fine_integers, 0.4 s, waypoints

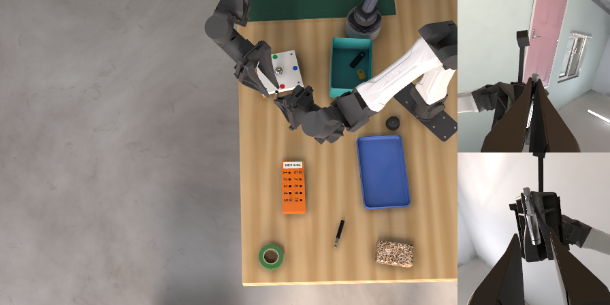R 395 41 202, -6 99 -15, -100 -7 -5, 32. L 393 67 166, 10 -97 -21, 99 10 2, 6. Camera 866 568 1627, -19 -31 -93, -75 65 -7
39478,4057,20162,-13923,12468,11370,3174,39309,6666,16586,12886,14023,-10165,581

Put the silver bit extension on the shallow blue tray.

40199,-1112,20519,-13996,12650,11318,7474,37426,12119,15631,10179,17841,-10083,0
